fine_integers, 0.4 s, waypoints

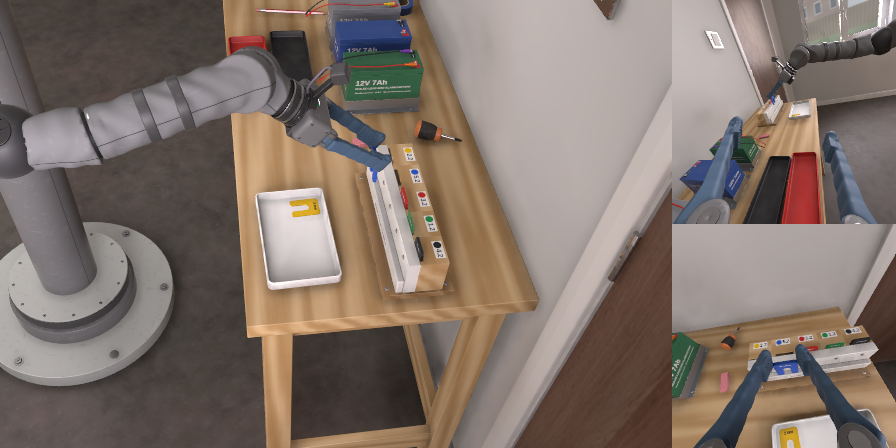R 806 -173 151, 75 26 -60, 33 -94 0, 36. L 472 180 217, 56 -81 -15, -78 -47 -42, 124. Camera 862 -1003 914, -9 65 -75, 98 20 6
80568,-17297,15142,-26462,-4581,-13231,3642,47222,17982,21666,16449,-13876,17928,12400

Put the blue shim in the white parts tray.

68304,-23322,11051,-28011,-5189,-10093,2711,47211,17962,21673,16458,-13881,17931,12400
